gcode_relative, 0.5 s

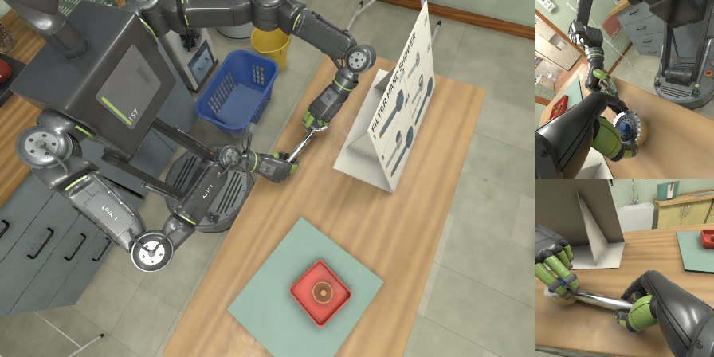R 507 62 14, 20 66 -72, 96 -28 0, 10, tips 15 28 124, 16 63 125, 6 45 66, -10 42 59, -21 40 53. L 545 204 46, 0 -1 -100, 50 87 -1, 62, tips 14 -8 124, 24 -85 125, 6 -86 125, -10 -43 56, -22 -42 51. Base. Camera 630 -249 783, -21 27 -94, 92 38 -9

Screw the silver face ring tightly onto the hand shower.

T1 G91 G1 X-0.4 Y0.1 Z0.2 A0.0 B0.0 C0.0 S0.0
T1 M100 (thumb) 0.5 0.6 0.2
T1 M100 (index) -0.3 0.0 -0.3
T1 M100 (middle) 0.1 -0.1 -1.1
T1 M100 (ring) 0.1 0.0 -1.6
T1 M100 (little) -0.3 1.0 -1.0
T2 G91 G1 X0.1 Y0.9 Z0.0 A0.1 B-0.1 C-3.6 S47.2
T2 M100 (thumb) 0.1 12.3 4.9
T2 M100 (index) 1.1 -6.5 1.1
T2 M100 (middle) -0.1 -6.7 2.1
